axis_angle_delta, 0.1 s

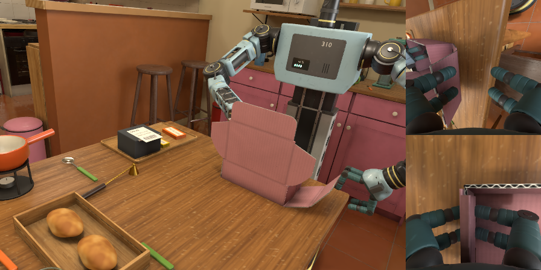R 413 -103 8, -33 -5 -94, 5 100 -7, 2, tips 19 -12 106, 19 7 104, -19 7 104, -19 -11 105. L 438 252 52, -4 -68 -73, 5 73 -68, 48, tips 19 32 115, 19 -32 116, -19 -32 116, -19 32 115. Base. Camera 1305 266 521, -79 -47 -39, -55 83 10

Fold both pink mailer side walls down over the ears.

right position: -0.1 0.0 -0.7; rotation: 0.54 0.84 0.05 1.3; gripper: 0.0; thumb: 0.0 1.0 -0.8; index: 0.0 -1.2 -1.1; middle: 0.0 -1.2 -1.0; ring: 0.0 1.6 -1.2
left position: 0.0 -3.5 1.6; rotation: -0.95 0.26 -0.16 1.6; gripper: 4.8; thumb: 0.0 0.0 0.0; index: 0.0 -0.1 0.1; middle: 0.0 0.0 0.0; ring: 0.0 0.1 0.0
base: 0.0 0.0 0.0
